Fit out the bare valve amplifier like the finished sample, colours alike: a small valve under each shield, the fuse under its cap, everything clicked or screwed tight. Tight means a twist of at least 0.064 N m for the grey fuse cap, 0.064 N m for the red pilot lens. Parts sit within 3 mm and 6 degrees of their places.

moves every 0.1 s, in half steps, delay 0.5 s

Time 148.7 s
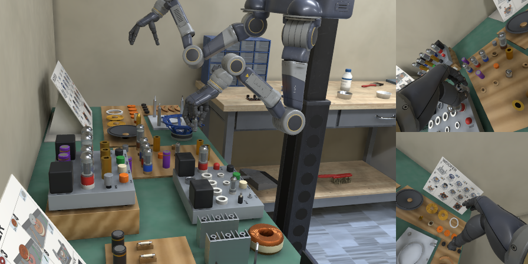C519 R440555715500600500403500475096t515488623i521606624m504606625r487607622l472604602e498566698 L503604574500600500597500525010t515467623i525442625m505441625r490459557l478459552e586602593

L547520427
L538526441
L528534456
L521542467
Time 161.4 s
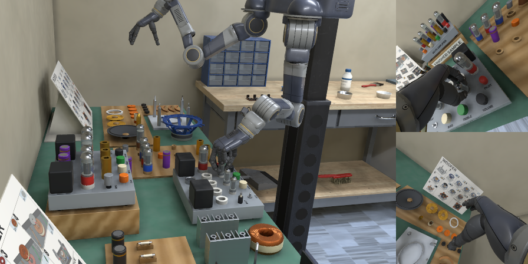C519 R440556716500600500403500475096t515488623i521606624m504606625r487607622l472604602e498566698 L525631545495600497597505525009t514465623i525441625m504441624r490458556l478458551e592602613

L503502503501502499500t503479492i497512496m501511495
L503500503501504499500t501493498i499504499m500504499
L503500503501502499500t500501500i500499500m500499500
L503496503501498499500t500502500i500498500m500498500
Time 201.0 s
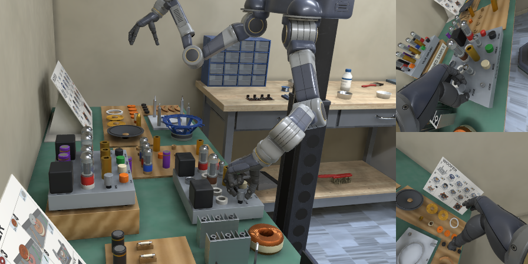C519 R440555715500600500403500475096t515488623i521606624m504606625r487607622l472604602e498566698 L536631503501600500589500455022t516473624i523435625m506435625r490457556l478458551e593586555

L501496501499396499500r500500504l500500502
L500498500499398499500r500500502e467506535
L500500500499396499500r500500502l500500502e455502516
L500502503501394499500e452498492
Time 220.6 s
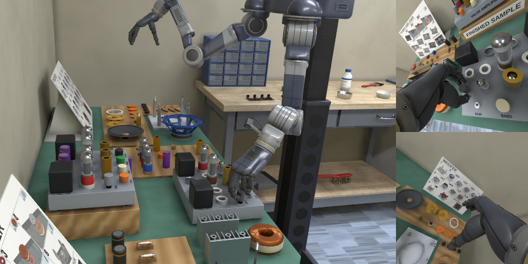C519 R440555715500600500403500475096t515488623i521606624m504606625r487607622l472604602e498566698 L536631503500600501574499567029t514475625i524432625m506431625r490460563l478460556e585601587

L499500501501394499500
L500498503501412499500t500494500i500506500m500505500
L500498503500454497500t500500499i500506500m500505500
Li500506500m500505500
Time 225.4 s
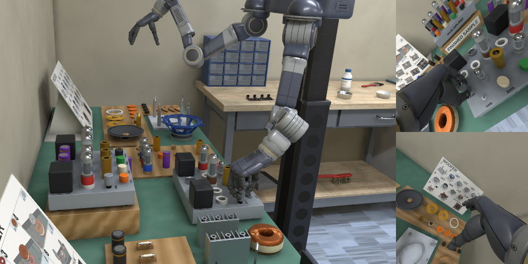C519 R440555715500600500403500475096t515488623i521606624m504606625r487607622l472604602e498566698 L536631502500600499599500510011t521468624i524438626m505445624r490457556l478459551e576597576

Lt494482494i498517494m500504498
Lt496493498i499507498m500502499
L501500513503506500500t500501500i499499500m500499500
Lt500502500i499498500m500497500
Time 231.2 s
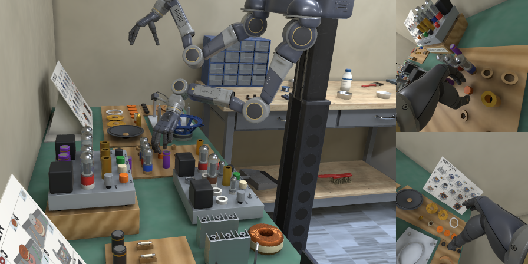C519 R440556716500600500403500475096t515488623i521606624m504606625r487607622l472604602e498566698 L471639602500600500544500590036t515478625i523428625m506428625r490460566l478461559e558597602

L501498499t500495500i500505500m500505500
Lt500495500i500506500m500505500
Lt500496499i500502499m500501499
Lt501489496i499504498m500504498r500499499l501500499
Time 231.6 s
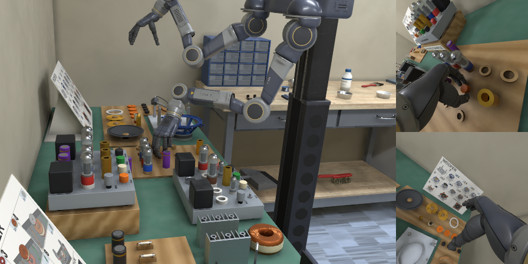C519 R440556716500600500403500475096t515488623i521606624m504606625r487607622l472604602e498566698 L471644602501600500544500590026t515473625i523433626m506432625r490460566l478461559e559597602

L501496499t502483494i499507497m500506497r500500497l501500497
L501476499t502482494i499508497m500508497
L501448499i499509498r500500497l501500497
L504422496t501484495r500500497l501499498
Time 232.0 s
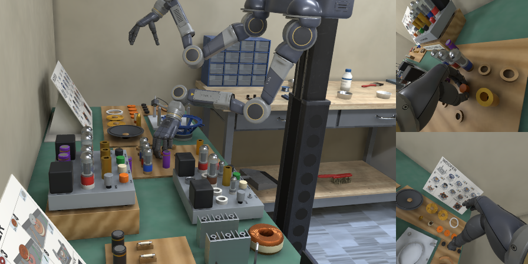C519 R440555716500600500403500475096t515488623i521606624m504606625r487607622l472604602e498566698 L471645602500600500544500590018t515470625i524437626m506437626r490460566l478461559e559597602

L509406492500498500500r500500497l501499498
L518402481500496500500i498509497r500500497l500500498
L527406467500492500500
L541422450500488500500t502484495r500499497l500500498
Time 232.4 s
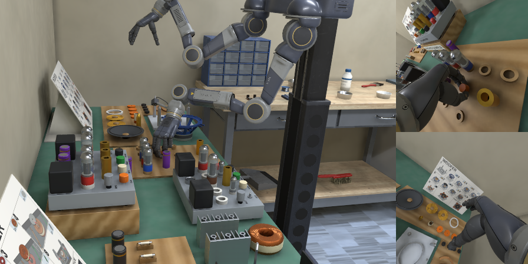C519 R440556716500600500403500475096t515488623i521606624m504606625r487607622l472604602e498566698 L471643602500600500544500590016t515468624i524437625m507437625r490460563l479461557e558597602

L553440436500486500500
L562462425500484500500
L568478420499482499500t503484495r499499499l500499499
L569486418499482499500
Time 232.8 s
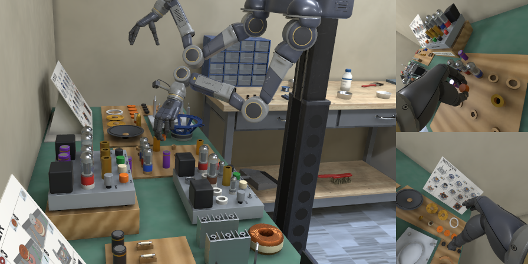C519 R440556716500600500403500475096t515488623i521606624m504606625r487607622l472604602e498566698 L473624600500600500542500591015t515468624i524438626m507437625r490460560l479460554e557596601

L568492417500482500500
L568494417500482500500r500499499l500499499
L568494420500482500500
L568492420499482499500
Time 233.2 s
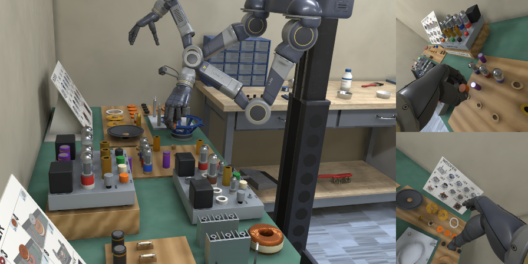C519 R440556716500600500403500475096t515488623i521606624m504606625r487607622l472604602e498566698 L483610587499600500533500595015t515468624i524438625m507437625r491459557l479460552e560597599

L568492417499480499500
L568494417500480500500
L568494420500482500500
L568494420499482499500
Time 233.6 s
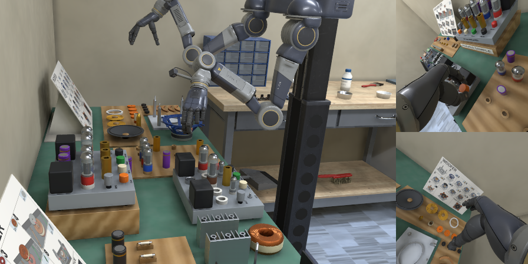C519 R440555716500600500403500475096t515488623i521606624m504606625r487607622l472604602e498566698 L498608569500600500519500598015t515468624i524438625m507437625r490459557l478459551e569600597

L566492418499482499500
L566494418499482501500
L566498421499482501500
L561508428499484499500
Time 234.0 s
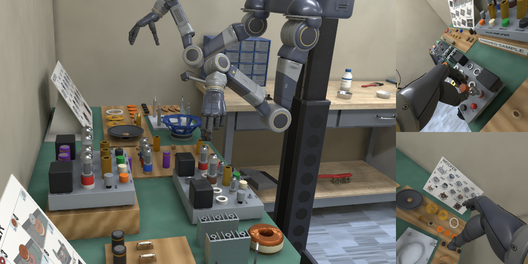C519 R440555715500600500403500475096t515488623i521606624m504606625r487607622l472604602e498566698 L513607551500600501505499600015t515468624i524438625m507437625r490458556l478459551e575601596

L552518439499486499500
L542528451500488500500
L533534462500492500500
L527542470499494501500
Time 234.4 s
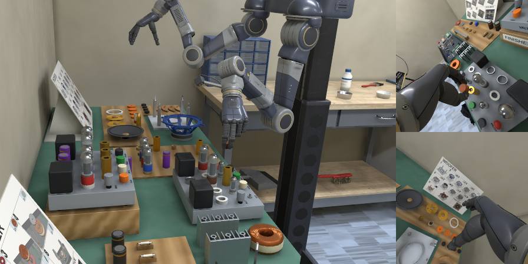C519 R440555715500600500403500475096t515488623i521606624m504606625r487607622l472604602e498566698 L528605532500600500491500600015t515468624i524438625m507437625r490458556l478459551e576602595

L521550478499494501500
L516556485
L512558489499498499500
L506550495499498499500
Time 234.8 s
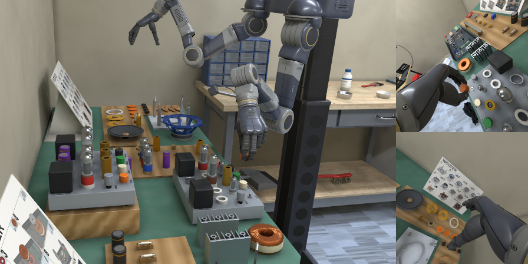C519 R440555715500600500403500475096t515488623i521606624m504606625r487607622l472604602e498566698 L539609518500600501480499598015t515468624i524438625m507437625r490458556l478459551e576601594

L504540499
L501522501
L501508501
hold
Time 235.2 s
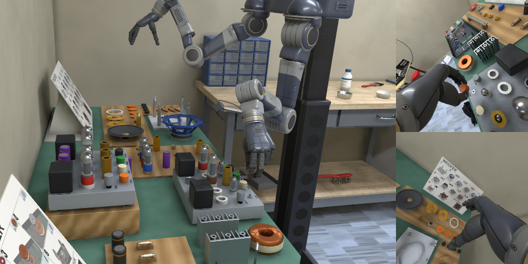C519 R440555715500600500403500475096t515488623i521606624m504606625r487607622l472604602e498566698 L544620513500600501476499597015t515468624i524438625m507437625r490458556l478459551e580602596

hold
hold
hold
hold
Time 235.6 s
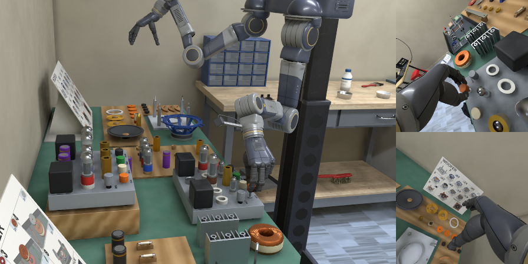C519 R440555715500600500403500475096t515488623i521606624m504606625r487607622l472604602e498566698 L544629512501600500475500597015t515468624i524438625m507437625r490458556l478459551e582602598

L501500501496500501500t503481493i498510496m499510495r500499500
L501504504493500501500t504480493
L501510504496500501500
L501516501t503480493m500509496
L501518501t501480493i498511497m500509497
L503516500t501485495i499508498m500507498
L501508501500502500500t500495499i500503499m500502499
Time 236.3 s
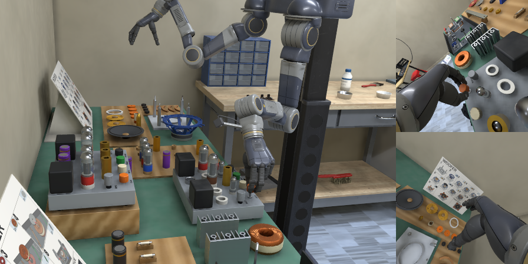C519 R440555715500600500403500475096t515488623i521606624m504606625r487607622l472604602e498566698 L544630512500600498475502597015t516468624i524438625m506438625r490458556l478459551e583603599

L501502501t501501500i500499499m500500499
Lt501502500i500498500m500498500
L503496500t501503500i500497500m500497500
L503484500500498500500t500504500i500496500m500496500
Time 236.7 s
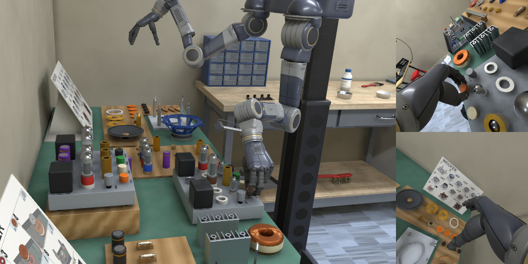C519 R440555715500600500403500475096t515488623i521606624m504606625r487607622l472604602e498566698 L544633512500600497475503597015t517468624i524438625m506438625r490457556l478459551e585603601

L501474499t499506500i500495500m500494500r500501502l500500503
L501476499503500500500m500496500r500502506l500501503
L503482497506500500500t499503500r500501504l501502506
L501490499506500500500t499501500r500501503l500501503
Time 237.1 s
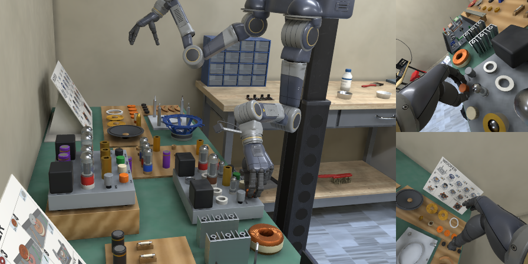C519 R440555715500600500403500475096t515488623i521606624m504606625r487607622l472604602e498566698 L544634512500600497476503597020t517470624i524436625m506436625r490457556l478459551e585603601

Lr500500502
Ll500500502
Lt499495500i500504500m500503501r500501505l501501504
Lm500504501r500501504
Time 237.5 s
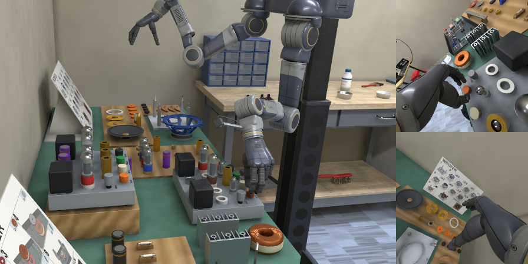C519 R440555715500600500403500475096t515488623i521606624m504606625r487607622l472604602e498566698 L544629512500600498475502597031t516476624i524431625m506430625r490459560l478459553e584603600

Lt500495500i500505500m500504500
Lt500495500i500505500m500506500
Lt500496500i500505500m500506500
Lt500496500i500505500m500505500
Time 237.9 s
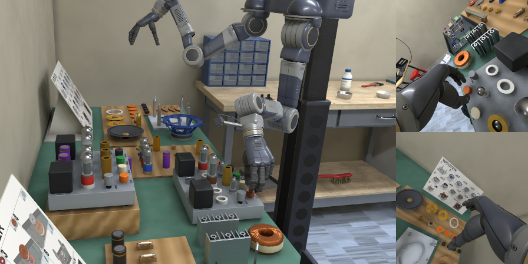C519 R440555715500600500403500475096t515488623i521606624m504606625r487607622l472604602e498566698 L544629512500600500475500597031t516476624i524430625m506430625r490459563l478460557e582602598

Lt500496500i500505500m500506500
Lt500496500i500505500m500506500
Lt500496500i500505500m500506500
Lt500495500i499505500m500506500
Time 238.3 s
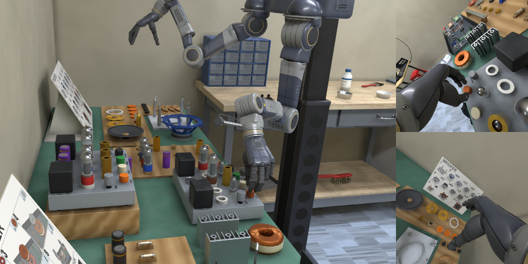C519 R440555715500600500403500475096t515488623i521606624m504606625r487607622l472604602e498566698 L544629512500600500475500597018t515470624i524437625m506436625r490460566l479461560e582602598

Lt500495500i499505500m500505500
Lt500495500i500505500
L503500500i500502500
L503508500t500494498i499504499m500504498r500500499l500500499
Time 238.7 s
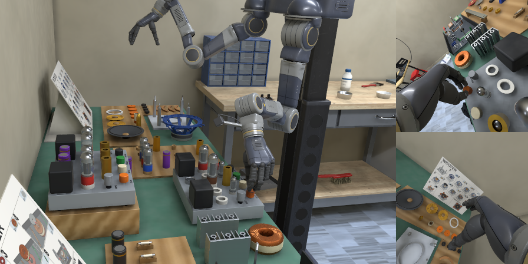C519 R440555715500600500403500475096t515488623i521606624m504606625r487607622l472604602e498566698 L544629512500600500475500597007t515465624i524443625m506444626r490460566l479461560e582602598

L503516500t501487495i498507497m499507496r500500497l500500498
L503522503t501486494l501500497
L504530504t502481492i498509496m499508495r500500497
L505538506t502480491i497509496m499509495r500500497l501499497
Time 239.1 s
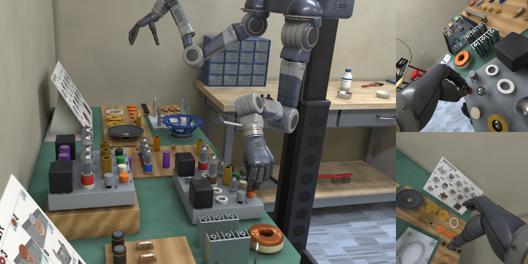C519 R440555715500600500403500475096t515488623i521606624m504606625r487607622l472604602e498566698 L544629512500600500475500597000t515460625i524448626m506449626r490460566l479461560e582602598

L504544504r500500497
L504546504r500500497l500500498
L505542506i498510496r500500497l500500498
L507526505
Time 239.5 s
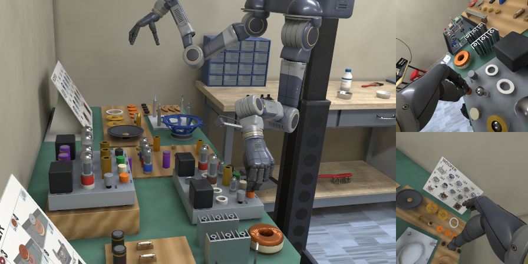C519 R440555716500600500403500475096t515488623i521606624m504606625r487607622l472604602e498566698 L544630512499600499475501597000t515457624i523450625m506451624r490460563l479461557e583602599

L506506503t503482492i498509496m501507496r500500498l500500498
L504490502t502490496i499503498m502502498r500500501l500500501
L504478502t501504500i500494500m501493501r499500504l500500503
L503478503t500514501i501487500m501485501r500501504l500501504
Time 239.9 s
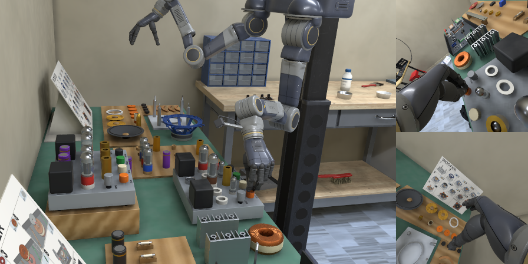C519 R440556716500600500403500475096t515488623i521606624m504606625r487607622l472604602e498566698 L544630512498600497475503597000t514456623i522450625m504452624r491460560l479461555e583602599

L503488503t500515501i501488500m501486501r499498505l500500502
Lr500499504l500500502
Lt500505501
Lr500500502l500500502
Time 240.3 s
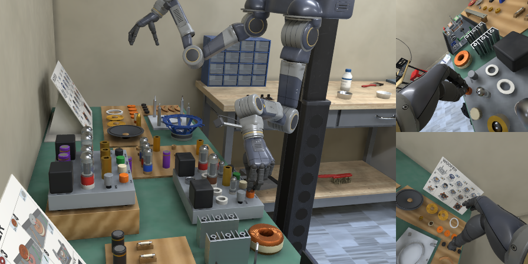C519 R440556715500600500403500475096t515488623i521606624m504606625r487607622l472604602e498566698 L544629512500600500475500597000t515456623i523449625m505451624r491460559l479460554e582603599

hold
Ll501500502
L501502501l501500501
hold
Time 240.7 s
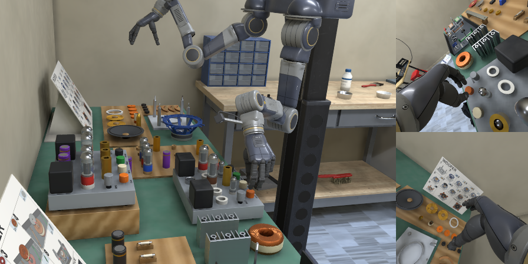C519 R440555716500600500403500475096t515488623i521606624m504606625r487607622l472604602e498566698 L544626512500600500475500597019t515470624i524436625m507436625r490460565l478461557e582602598

hold
hold
L500476508500502500500
L495454521500506500500t500504500i500496500m500496500
L485450549500514500500t500509500i500491500m500491500
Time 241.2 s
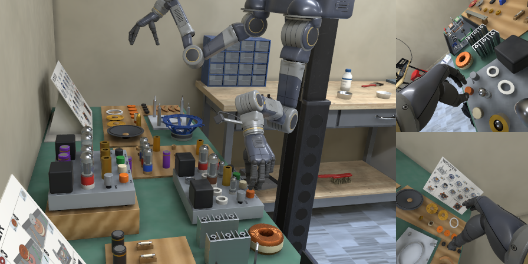C519 R440555715500600500403500475096t515488623i521606624m504606625r487607622l472604602e498566698 L544627512500600500475500597020t515471625i524436625m507436625r490459566l479461560e582602598

L476458578500522500500
L470474595500526500500
L467488600500528500500
L467498603501530501500
